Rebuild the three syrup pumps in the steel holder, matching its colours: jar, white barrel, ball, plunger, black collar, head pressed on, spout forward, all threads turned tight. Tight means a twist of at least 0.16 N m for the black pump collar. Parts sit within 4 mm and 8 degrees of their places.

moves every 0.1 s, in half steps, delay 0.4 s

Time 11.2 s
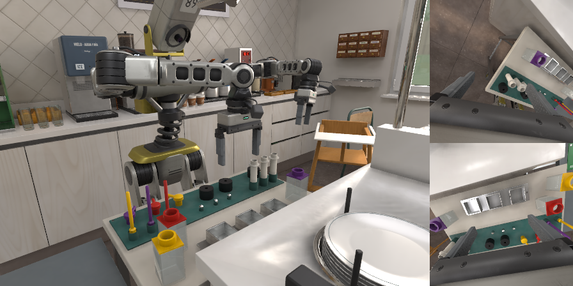C517 R514561421500600500419500442110e443502410 L583563505483597484449477417110e564512581

L475518440501508506500e519532449
L474512439500510503500e520526442
L474506439503512500500e519516439
L474502439504512495500e518506438
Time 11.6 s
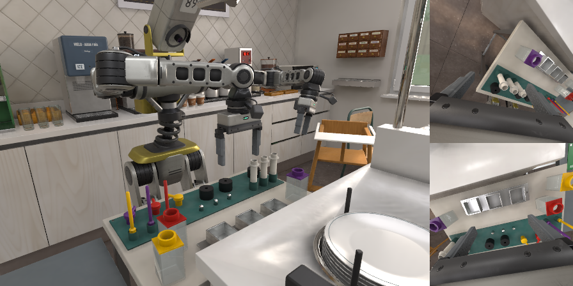C517 R514561421500600500419500442110e443502410 L579568496478596483449473418110e568522573

L477496442505512491500e516496437
L480492447506512489500e514492440
L484488452506512489500e512484439
L488486457507510488500e509478449
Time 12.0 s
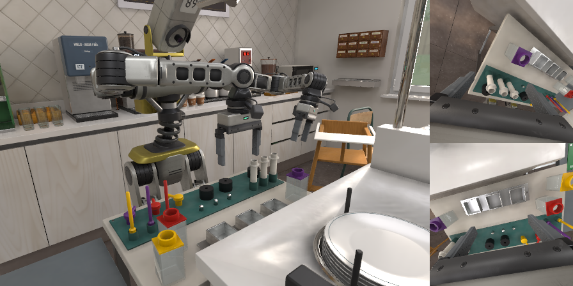C517 R514561421500600500419500442110e443502410 L573570482476596487442475423110e572526560

L491484463507510485500e507476452
L493484467505510486500e504476455
L495484471505508486500e503476464
L497484478504504485500e501476466
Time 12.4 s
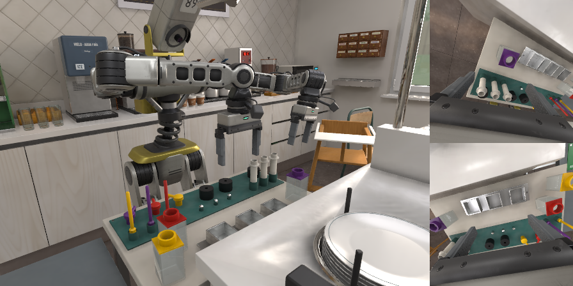C517 R514561421500600500419500442110e443502410 L569567471485599494433486427110e574523547

L499486482504504488500e501476473
L501488486502504491500
L500490490502502494500
L499494494501502496500
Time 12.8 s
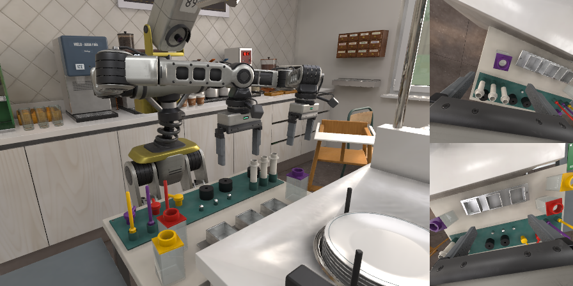C517 R514562421500600500419500442110e443502410 L568564466494600498428495430110e575518538

hold
hold
L500502500
R492496497 L500516500
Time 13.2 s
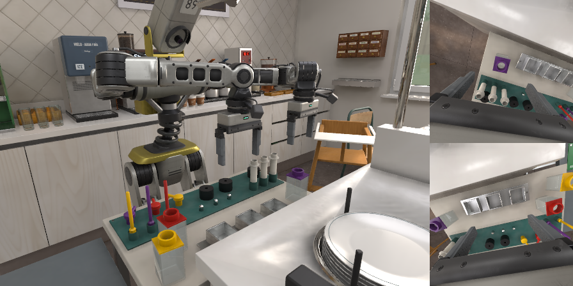C517 R514561421500600500419500442110e443502411 L568562463500600500427500432110e575515535

R481492492500498500500 L500536500
R462500483500496500500 L499564502
R446516476500496500466 L499580502500500500466
R429528468500496500500 L499574502
R421534464 L500558500
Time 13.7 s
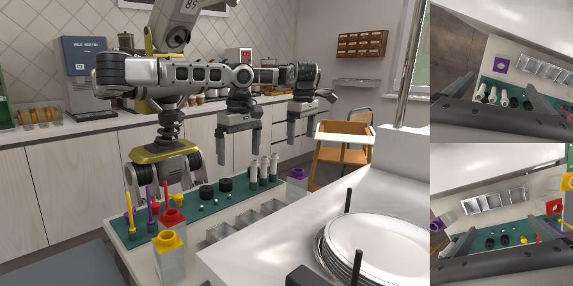C517 R512561421500600500419500441110e441502410 L568566463500600500427500432110e575517535

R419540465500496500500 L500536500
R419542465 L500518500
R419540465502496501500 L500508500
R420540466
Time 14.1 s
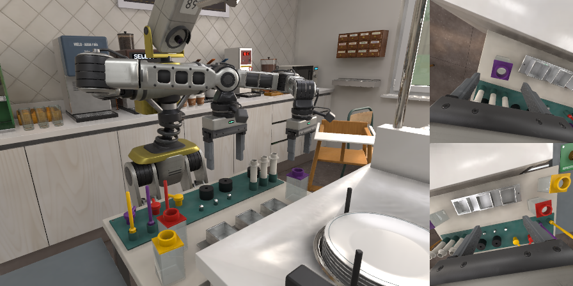C517 R500565415501600500421500439076e426504405 L568579463500600500427500432076e575523535

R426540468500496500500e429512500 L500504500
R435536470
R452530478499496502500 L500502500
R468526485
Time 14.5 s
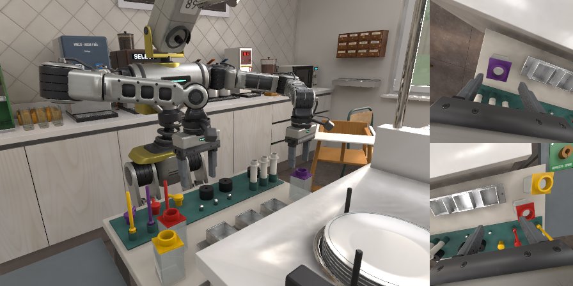C517 R480574407500600500422501437076e409509402 L568583463500600500426500432076e574524535

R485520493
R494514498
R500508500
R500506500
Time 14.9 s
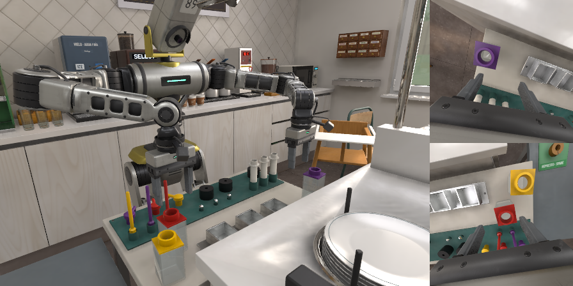C517 R470581402500600500424500435076e399511403 L568584463500600500426500432076e574524535

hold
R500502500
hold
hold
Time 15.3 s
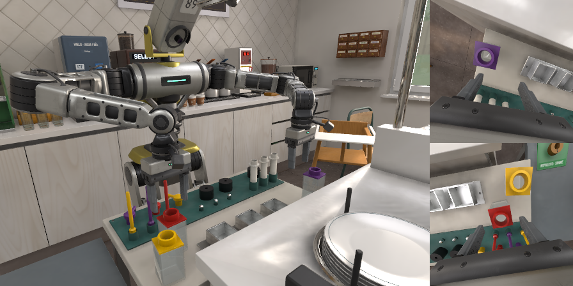C517 R469584401500600500424500435076e398512403 L568584463500600500427500432076e574524535

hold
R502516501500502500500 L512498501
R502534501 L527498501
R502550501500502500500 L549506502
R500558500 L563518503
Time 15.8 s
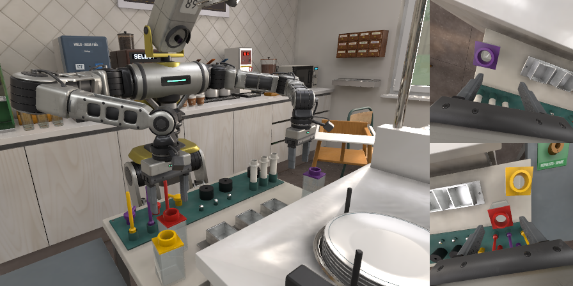C517 R469584401500600500424500435076e398512403 L568584463500600500426500432076e574524535

R500550500 L558526504500502500500
R500532500501500498487 L539530502
R500514500 L518542499
R500504500500500500488 L506552499e497514490
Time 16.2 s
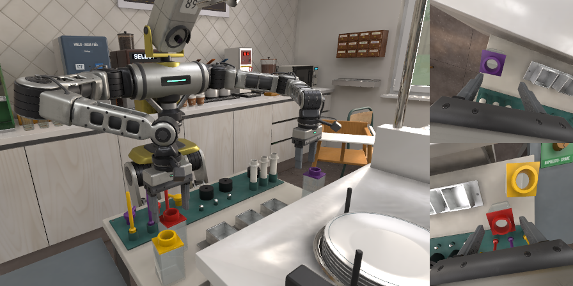C517 R469594402500600500423500436076e400516403 L578585464500600500427500432076e574524536

L500546500
L500530500
L500516500
R500500500500500500494 L500504500
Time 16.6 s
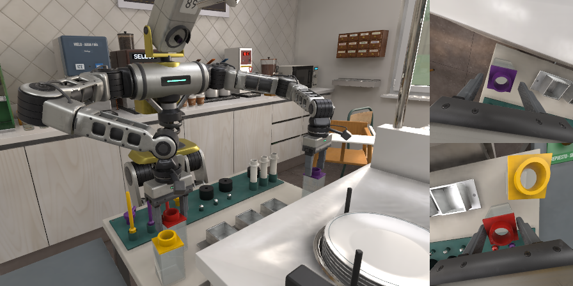C517 R469598402500600500423500436056e401519403 L583594464500600500426500433076e574527534

hold
L500500500500500500487
L500500500
hold
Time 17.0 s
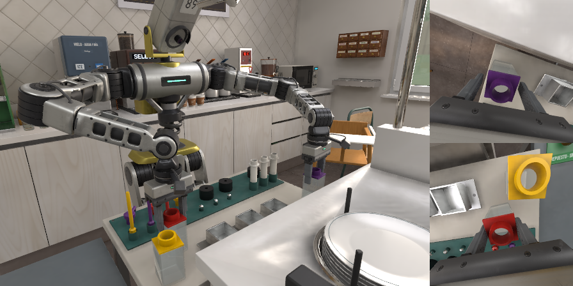C517 R469598402500600500423500436056e401519403 L583598464500600500426500433076e574528534

hold
R500498500 L500500500500500500487
R501488498
R501472498
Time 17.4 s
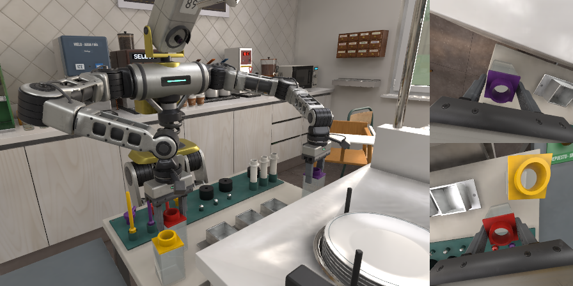C517 R469598402500600500423500436056e401519403 L583598464500600500426500433063e574528534

R507450501500502500500
R516434502e505468496 L500498500
R535438504500502500500e525468497 L500488500e501498498
R554450506500502500500 L498474499e503490500
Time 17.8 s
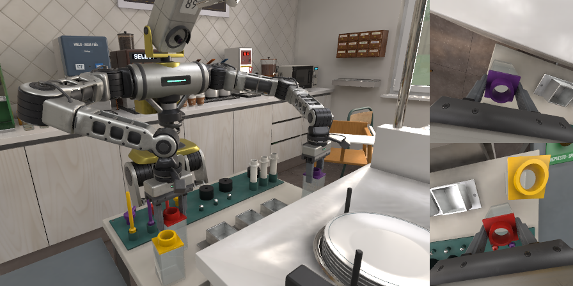C517 R469594402500600500423500436056e400518403 L583598464500600500426500433056e574528534

R574470509500504500500 L489460491
R591484510500504500500 L473452482500504500500
R594496512500504500500 L453456466
R590500511 L437464454500504500500
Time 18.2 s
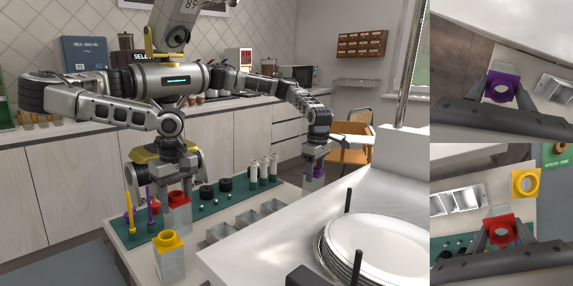C517 R476583402500600500422500437056e406512402 L583596464500600500426500433056e574527534

R568504507498502499500 L425472447500506500500
R545508504498502499500 L419480445500506500500
R520512503 L417484443500504500500e483496437
R507512501 L419486442500504500500e480490434
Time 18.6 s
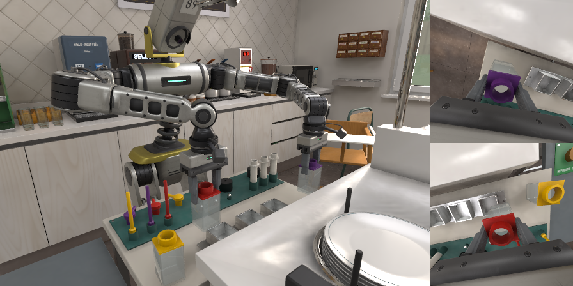C517 R496581405500600501420500440056e425512404 L573587457500600500424500435056e573525529

R500508500 L425488447500504500500e476496433
R498504499 L433490453500504500500e476502443
R500502500 L449496465499504502500e481502460
R500502500 L466504476
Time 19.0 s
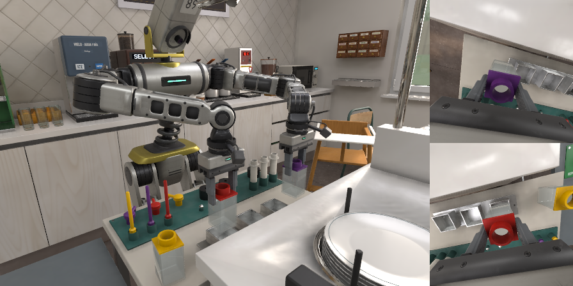C517 R502583405500600500420500440056e431514405 L556583445500600500422500438056e570524516

L483508487
L495510496
L500508500
L502506501
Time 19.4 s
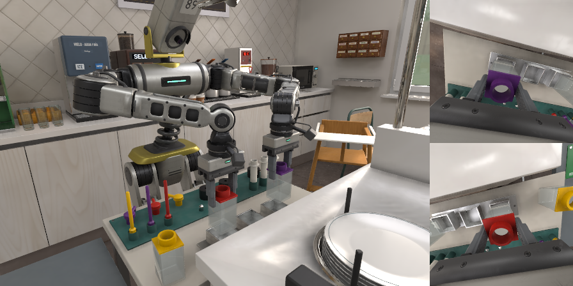C517 R502584405500600500420500440056e431514405 L544582437500600500420500440056e566525506

L500504500
L499502502
hold
hold
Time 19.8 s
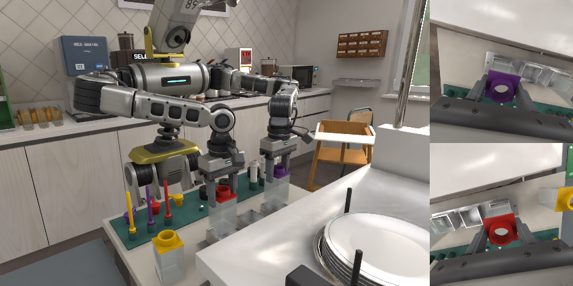C517 R502584405500600500420500440056e431514405 L544584436500600500420500440056e565526506

hold
R499508502 L500510503500502500500
R499518502 L499520504
R499524502 L500524503500502500500
R500524500 L500522500
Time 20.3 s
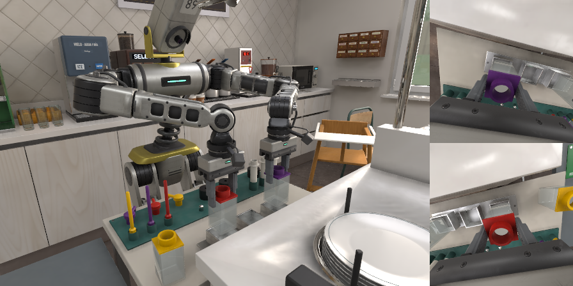C517 R502584405500600500420500440056e431514405 L544585437500600500420500440056e565526506

R500532500 L498530499
R500538500 L500538500
R500536500 L498536499
R501528498 L500528500
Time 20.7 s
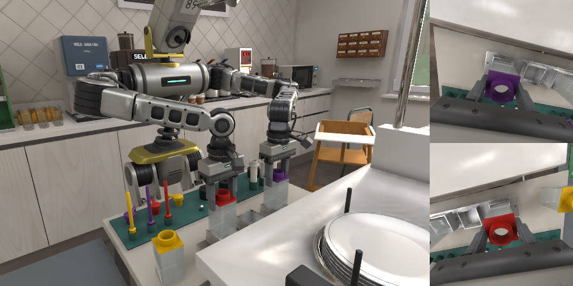C517 R501589405500600500420500440056e431517405 L544589437500600500419499441056e565528506

R500516500 L500516500
R500504500
hold
hold
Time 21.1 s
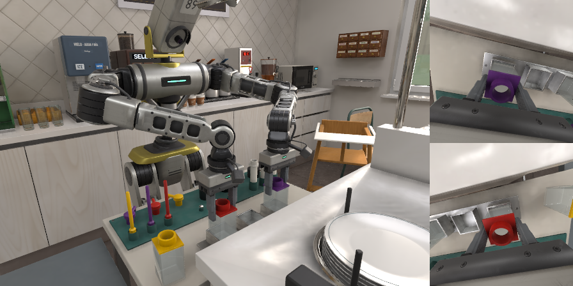C517 R502596405500600500420500440056e432521406 L543596437500600500419500441056e564532506

R500504500500500500516 L500504500500500500516
hold
L500502500
hold
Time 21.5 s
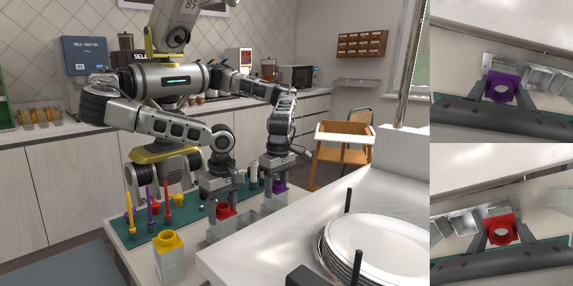C517 R502597405500600500420500440056e432521406 L543597437500600500419500441056e564532506

R500498500
hold
R500492500 L500492500
R500480500 L500478500
R500462500500500500504 L500462500
R500444500 L500446500
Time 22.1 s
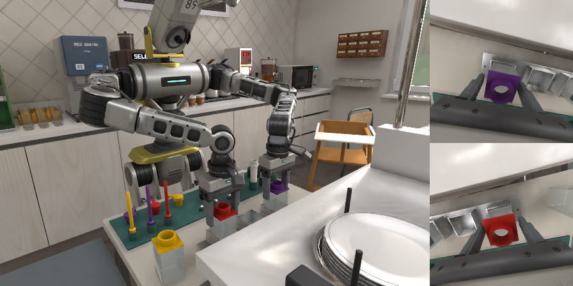C517 R502597405500600500420500440072e432521406 L543597437500600500419500441072e564532506

R492444494500502500500 L500444510
R478458483500504500500e478470493 L501456528e517474523
R459472465500504500500 L501470554e526478545
R441482449500506500500 L501478580
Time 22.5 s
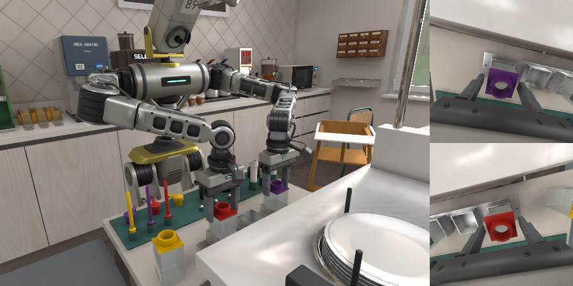C517 R502589405500600500420500440076e431517405 L543590437500600500419500441072e565529506

R428488436500508500500 L501486597501500498472
R420490433502506501500 L500488604
R420494433502506501500 L501490607502500501500
R423496436500508500500 L501490610
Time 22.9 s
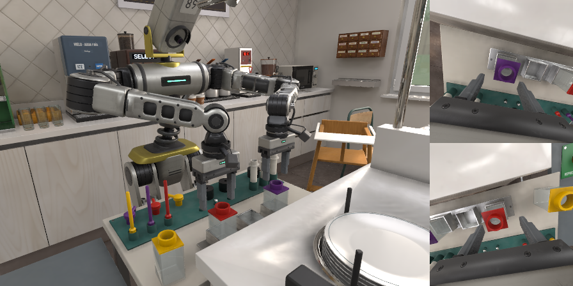C517 R493582398501600500418500443076e423512403 L544582448500600500419500441072e570525515

R436500445 L502492605
R454506462499504502500 L501494600
R473510479499504502500 L502498582
R489512491 L503504561
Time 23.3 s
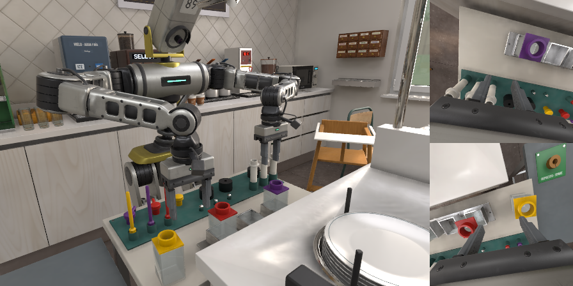C517 R478581386501600501415501447076e408512402 L544580468500600500419500441044e575523536

R500510497 L502508537
R503508500 L501512516
R500506500 L500512503
R500504500 L501508498
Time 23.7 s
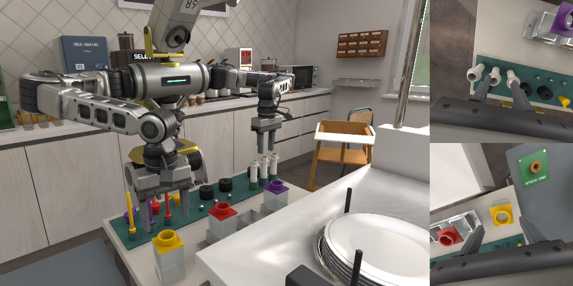C517 R470582379500600500414500450076e403513403 L544579487500600500419500441044e574521555

L501504498
hold
L500502500
hold
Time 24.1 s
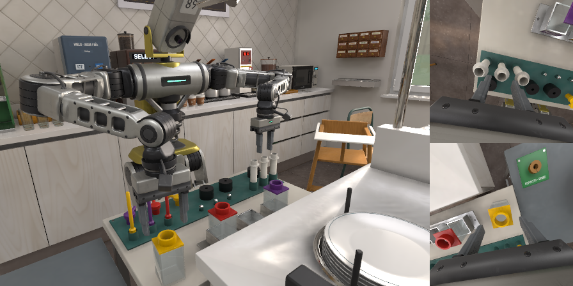C517 R470584378500600500414500450076e403514403 L544581491500600500419500441044e573521556

hold
hold
R501516498500502500500
R503534500
R502552501
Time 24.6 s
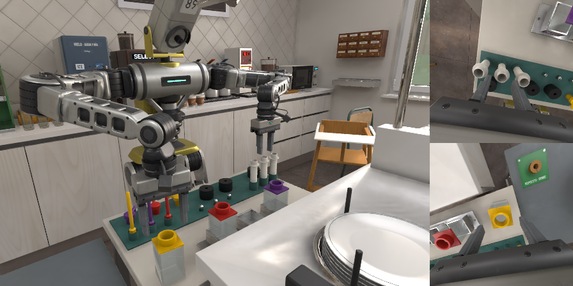C517 R470584379500600500414500450076e403514403 L545582491500600500419500441044e573522556

R500558500
R498550499
R500534500
R502516501
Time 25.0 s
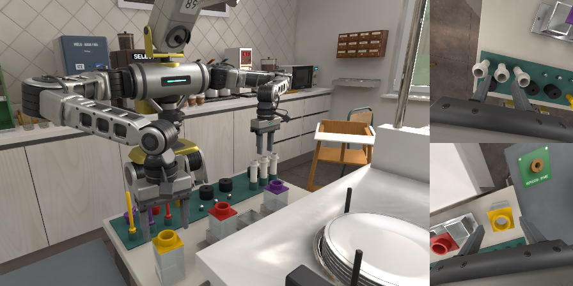C517 R470592379500600500413500450076e405517403 L545582491500600500419500441044e573522556

R500504500
hold
R498500499500500500487
hold
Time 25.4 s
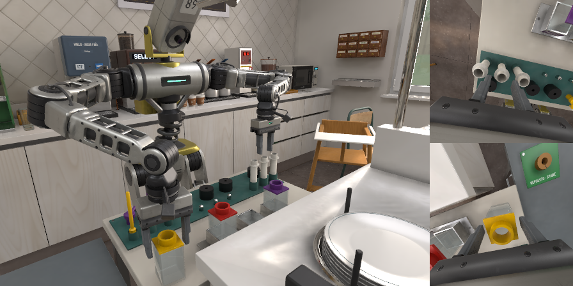C517 R470598378500600500413500450076e406520403 L545582491500600500419500441044e573522556

hold
hold
R500500500500500500488
hold
hold
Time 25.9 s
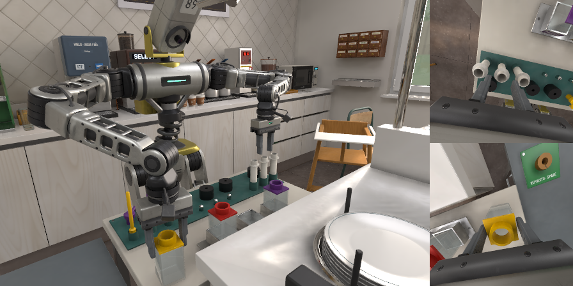C517 R470598378500600500413500450063e406520403 L545582491500600500419500441044e573522556

hold
R500500500500500500494
hold
R500498500
R500486500
R500470500e496480499
R502444501e494468498
R502420501500498500500 Le501494498
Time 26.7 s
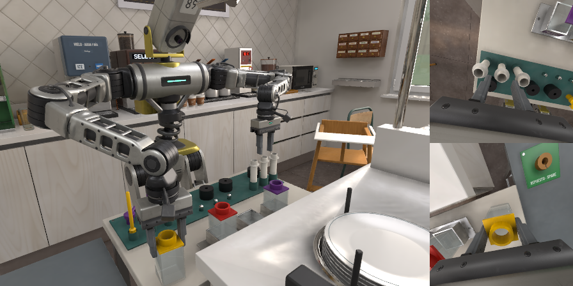C517 R470598378500600500413500450056e406520403 L545582491500600500419500441044e573522556

R508402506
R516396515500498500500
R534408529500496500500
R551424542
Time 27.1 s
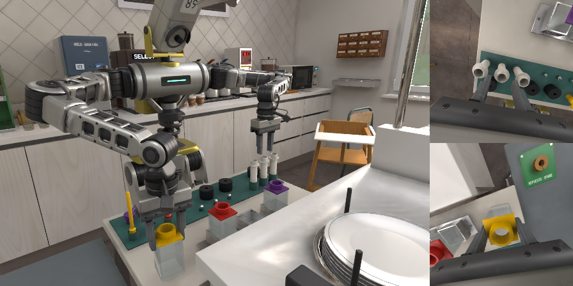C517 R470590378500600500413500450056e404514402 L544582491500600500419500441044e574521556

R567448554502496501500
R578466563
R584480568500496500500
R584486568
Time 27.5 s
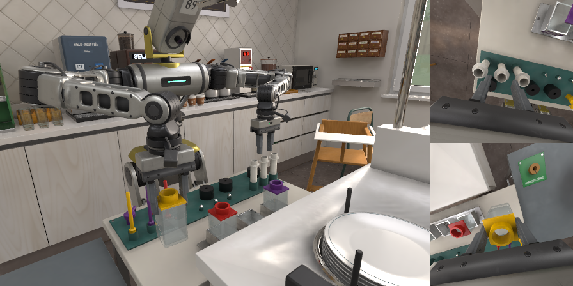C517 R475569383501600500415500448056e407506403 L544582491500600500419500441044e574521556

R584492568500496500500e579488516
R584496568
R584502568501496498500
R581512565501496498500
